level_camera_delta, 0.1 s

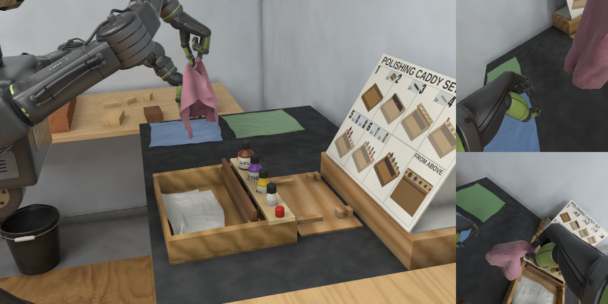R -97 260 1263, -3 100 6, 97 1 25, 0, tips 15 38 125, 17 52 126, 6 45 63, -10 43 56, -22 42 51. L -136 465 1443, 4 98 -20, -98 0 -21, 30, tips 15 -24 124, 24 -70 125, 7 -69 125, -10 -40 66, -21 -39 59. Base. Camera 591, -2 39 92, 100 5 0

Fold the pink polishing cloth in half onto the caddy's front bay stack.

R499500502500500500500t501513496i502487495m500500500r499499500l500500500 L500500501500500500501t500500500i500500499m500500500r500500500l500500500 B500500500
